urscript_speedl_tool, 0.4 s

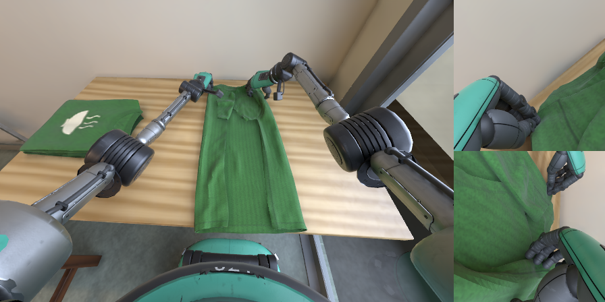R 140 423 603, 16 90 40, -93 0 36, 57, tips 15 11 124, 21 83 125, 4 83 125, -12 84 122, -27 85 109. L -87 434 671, 7 85 52, -18 53 -83, 0, tips 15 -51 121, 22 -53 126, 4 -46 125, -12 -47 122, -28 -49 109. Base. Head 3 46. Camera 1248, -1 82 57, 100 1 0

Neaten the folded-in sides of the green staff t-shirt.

speedl(in_tool([-0.001, 0.000, 0.003, -0.01, 0.01, -0.01]), a=5) # right
rq_move(104) # right
set_thumb([0.000, 0.000, 0.000]) # right
set_index([0.000, 0.000, 0.000]) # right
set_middle([0.000, 0.000, 0.000]) # right
set_ring([0.000, 0.000, 0.000]) # right
set_little([0.000, 0.000, 0.000]) # right
speedl(in_tool([0.000, 0.000, 0.000, 0.00, 0.00, 0.00]), a=5) # left
rq_move(255) # left
set_thumb([0.000, 0.000, 0.000]) # left
set_index([0.000, 0.000, 0.000]) # left
set_middle([0.000, 0.000, 0.000]) # left
set_ring([0.000, 0.000, 0.000]) # left
set_little([0.000, 0.000, 0.000]) # left
set_base([0.000, 0.000, 0.000])
set_head([0.00, 0.00])
